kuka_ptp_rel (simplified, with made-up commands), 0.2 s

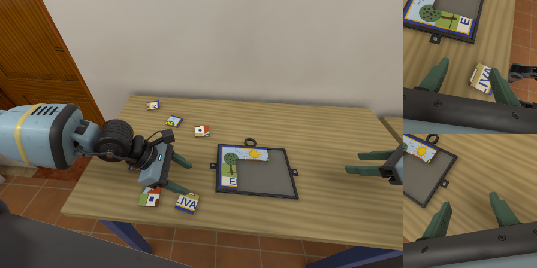R joints 61 65 -39 103 -91 60 -26, 540 -323 107, 41 51 -76, 77 -64 -1, 64. L joints 107 59 -108 126 -95 32 -18, 406 122 71, 15 -66 -73, -98 -18 -3, 68. Torso joints 447. Base. Head 14 47. Camera 168 19 520, 66 16 -73, 24 -97 0

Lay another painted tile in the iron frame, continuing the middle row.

R: PTP_REL {A1 0.03, A2 0.03, A3 0.01, A4 0.10, A5 -0.03, A6 0.01, A7 0.09}
L: PTP_REL {A1 -0.65, A2 7.99, A3 -0.38, A4 3.04, A5 2.76, A6 1.64, A7 -6.31}
